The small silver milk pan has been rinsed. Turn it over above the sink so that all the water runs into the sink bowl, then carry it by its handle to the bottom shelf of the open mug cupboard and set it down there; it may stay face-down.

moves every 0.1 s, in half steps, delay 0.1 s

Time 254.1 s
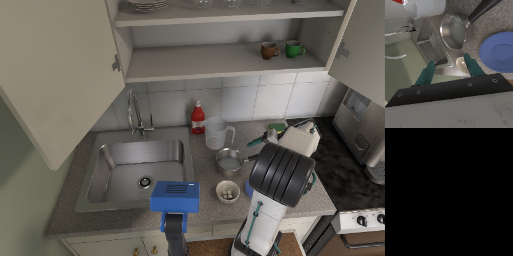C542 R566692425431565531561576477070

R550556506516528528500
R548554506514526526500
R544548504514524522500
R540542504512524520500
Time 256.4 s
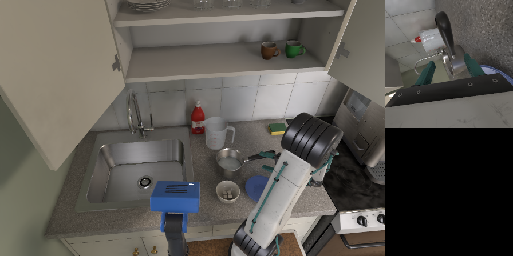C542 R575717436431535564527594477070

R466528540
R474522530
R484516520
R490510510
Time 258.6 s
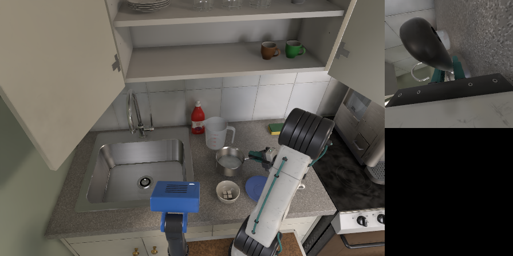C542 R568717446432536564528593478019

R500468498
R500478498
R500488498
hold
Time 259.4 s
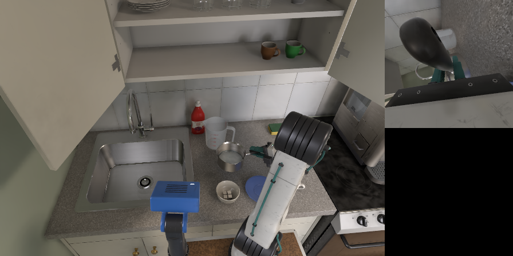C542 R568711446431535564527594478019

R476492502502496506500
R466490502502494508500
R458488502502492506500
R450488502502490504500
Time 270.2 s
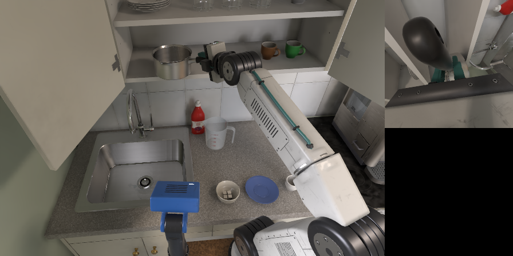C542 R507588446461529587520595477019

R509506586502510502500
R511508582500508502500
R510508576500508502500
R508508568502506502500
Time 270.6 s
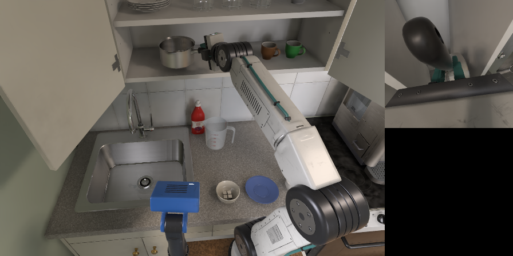C542 R510590466468530590518595475019

R506506552502504502500
R506506540502504502500
R502502518
R500500502
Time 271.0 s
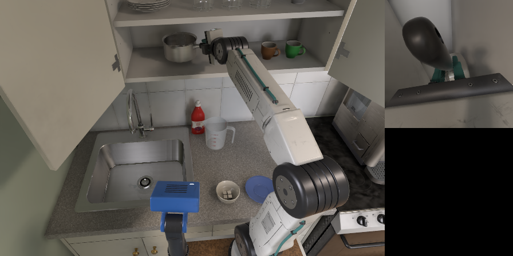C542 R512592477471530591517595475019

R500496494
hold
hold
R500504496
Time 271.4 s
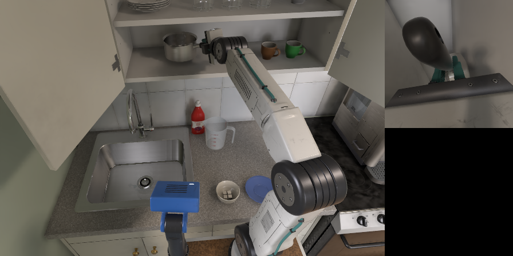C542 R512592477471530591517595475019

R500508496
R500508496
R500510496
R500510496
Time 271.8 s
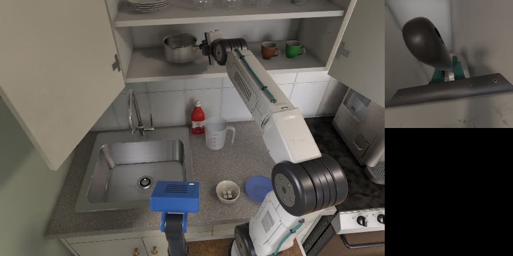C542 R512594477471529591517595475019

R500510496
R500510496
R500510498
R500512498
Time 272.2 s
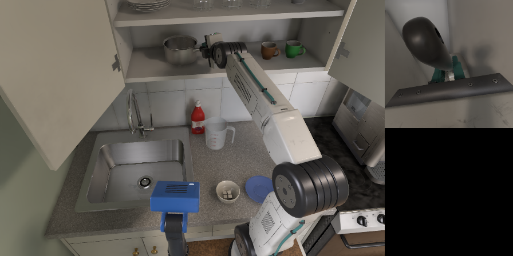C542 R512596477471529591516596475019

R500500498500500500500
hold
hold
hold
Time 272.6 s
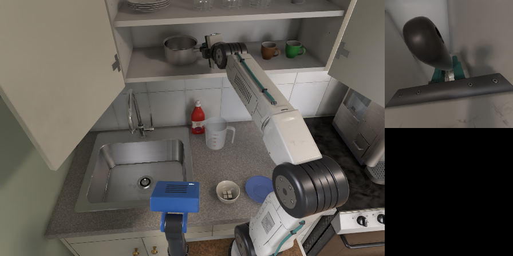C542 R512596477471529591517595475019

hold
hold
R498500498500500498540
R498500498500500498540
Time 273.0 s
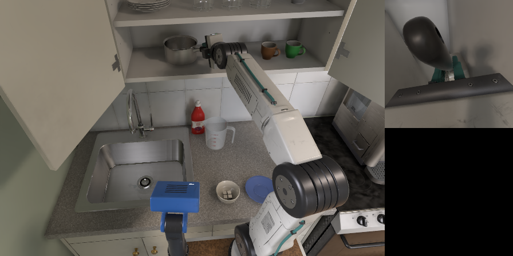C542 R512596477471529591517595475019

R500502498500500500540
R500502496500500500533
hold
hold
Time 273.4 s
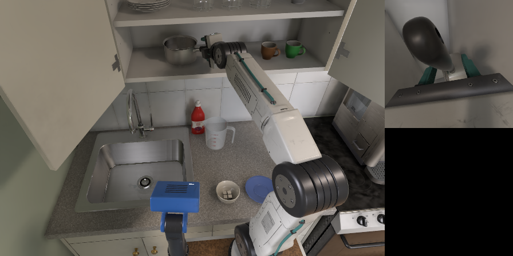C542 R512596477471529591518595475059

R502500496
R504498488
R506496476
R512494460
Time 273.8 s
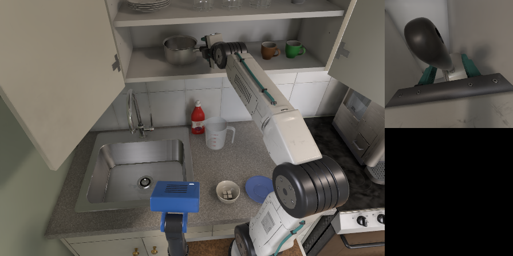C542 R512595476471529591518595475060

R518492442
R524486424
R529484412
R531484406
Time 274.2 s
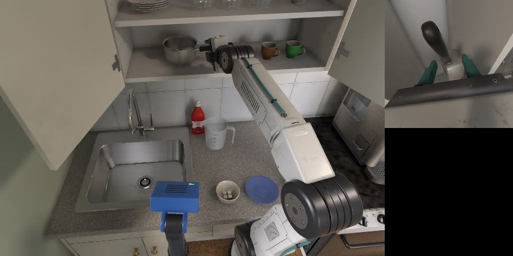C542 R516593462471529591518595475060

R531486406
R529486412
R524488424
R516492444
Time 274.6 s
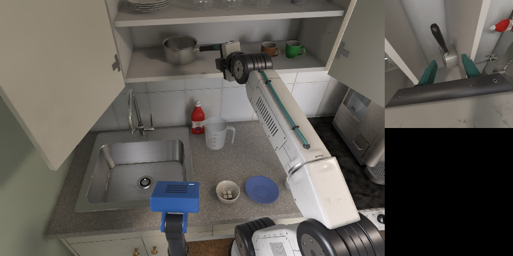C542 R523589443471529591518595475060

R510496464
R504498482
hold
hold
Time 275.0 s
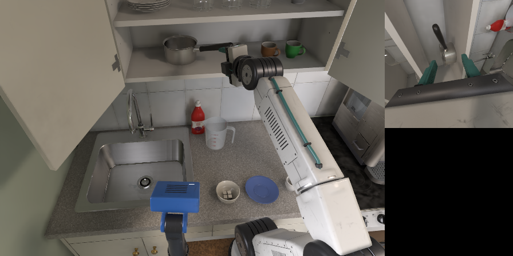C542 R525588436471529591518595475060

hold
hold
hold
hold
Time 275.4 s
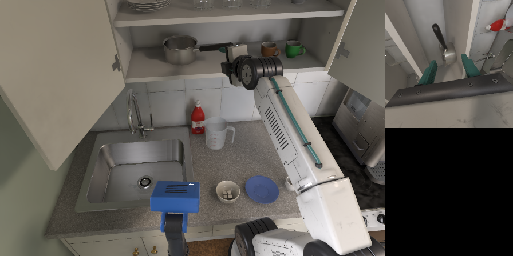C542 R525588436471529591518595475060

hold
hold
hold
hold
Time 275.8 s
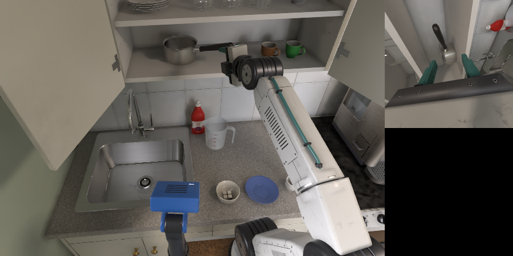C542 R525588436471529591518595475060

hold
hold
hold
hold
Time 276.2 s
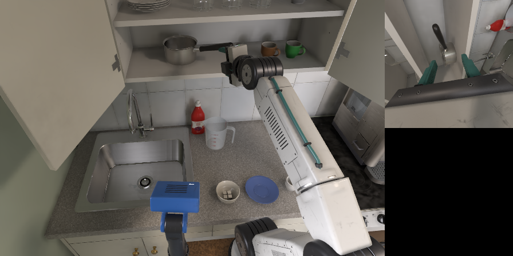C542 R525588436471529591518595475060

hold
hold
hold
hold
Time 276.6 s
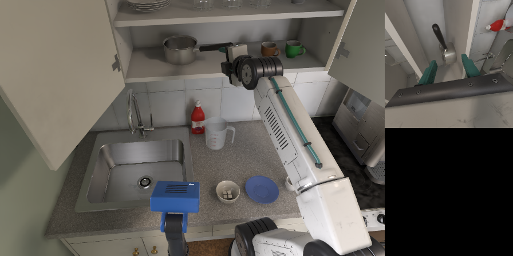C542 R525588436471529591518595475060

done
